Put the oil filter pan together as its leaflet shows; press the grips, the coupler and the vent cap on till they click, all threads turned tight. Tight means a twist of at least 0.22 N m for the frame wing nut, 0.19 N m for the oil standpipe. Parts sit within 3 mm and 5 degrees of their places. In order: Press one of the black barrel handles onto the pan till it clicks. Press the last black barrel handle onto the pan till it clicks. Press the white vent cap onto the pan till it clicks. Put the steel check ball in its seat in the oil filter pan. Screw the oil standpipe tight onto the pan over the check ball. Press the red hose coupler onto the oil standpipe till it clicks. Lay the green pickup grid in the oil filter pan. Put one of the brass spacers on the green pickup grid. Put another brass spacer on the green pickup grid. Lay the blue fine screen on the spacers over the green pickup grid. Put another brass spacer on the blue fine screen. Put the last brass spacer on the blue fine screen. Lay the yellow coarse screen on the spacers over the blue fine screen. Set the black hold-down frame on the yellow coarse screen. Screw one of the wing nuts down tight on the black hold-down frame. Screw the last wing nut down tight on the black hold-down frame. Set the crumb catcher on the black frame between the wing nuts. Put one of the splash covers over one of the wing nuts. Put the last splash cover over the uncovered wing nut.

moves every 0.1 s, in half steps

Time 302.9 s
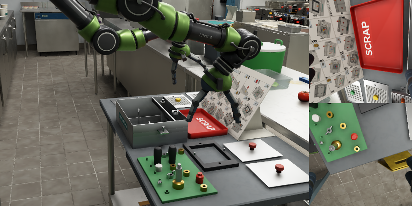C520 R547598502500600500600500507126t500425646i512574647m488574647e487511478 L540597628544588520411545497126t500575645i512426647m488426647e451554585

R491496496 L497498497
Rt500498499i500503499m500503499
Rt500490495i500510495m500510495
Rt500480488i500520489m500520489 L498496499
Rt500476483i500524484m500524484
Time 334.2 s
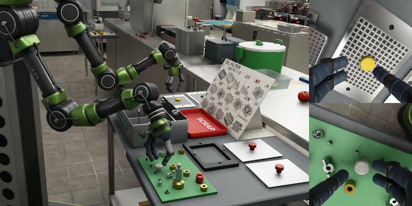C520 R507647526500600500430500572033t500474645i512525646m488525647e417622561 L530644720500600500574500567036t500527645i512474647m488474647e439622690

R498514501
R498530501502500499500
R498542501
R498542501t500503500i500496500m500495499
R498530501t500504500
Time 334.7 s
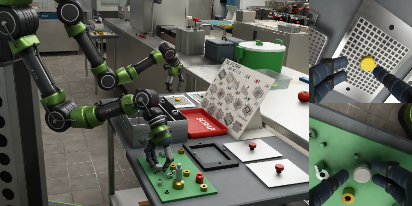C520 R507654526500600501430500572030t500475645i512523646m488523647e415623561 L530644720500600500574500567036t500527645i512474647m488474647e439622690

R498516501t500504500i500496500m500495500
Rt500504500i500496500m500496500
Rt500504500i500496500m500496500
Rt500504500i500496500m500495500
R498498501t500504500i500496500m500496500
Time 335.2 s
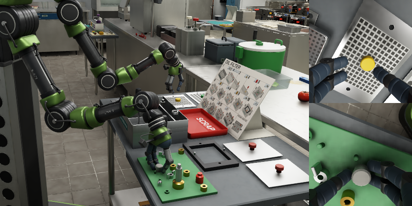C520 R507655526500600500430500572020t500480645i512517646m488516646e415623561 L530644720500600500574500567036t500527645i512474647m488474647e439622690

R497478503t500505500i500496500m500496500
R497452511t500500501i500496500m500495500
R501422537500498500500t500503499i500497499m500497499
R501406566501496502500t500512494i500491496m500491496
R502396597501492502500t500522490i500486494m500486494
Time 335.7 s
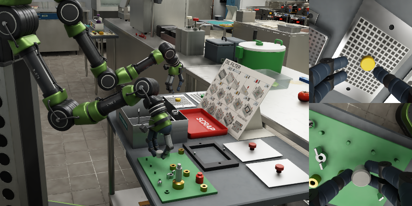C520 R508642534500600500429500571012t500484644i512514646m488513646e417622562 L530644720500600500574500567036t500527645i512474647m488474647e439622690

R503394615502492501500t500522489i500484493m500484493
R506394625502492501500t500519491m500484493
R504396627502492501500t500518492i500484493
R505410631502492501500m500483493
R504428635502492501500
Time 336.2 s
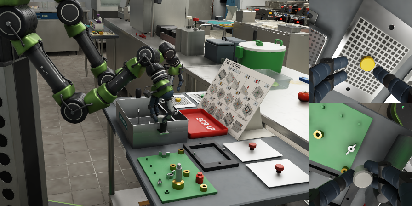C520 R509621561500600501425499566010t500486643i512514645m488513646e426618571 L530644720500600500574500567036t500527645i512474647m488474647e439622690

R505456645503490503500
R505482654503490503500
R507500660503490503500
R505510662502490501500
R506514664502488501500
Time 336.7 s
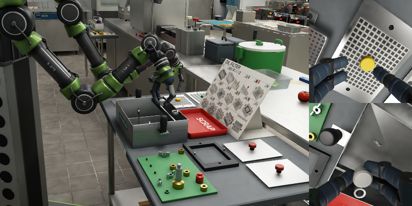C520 R510618591498600502421497561010t500486643i512513645m488513646e430614585 L530644720500600500574500567036t500527645i512474647m488474647e439622690

R506516664502488501500
R505516662502490501500
R505514662502490499500
R506516656502490499500
R505516647502490501500
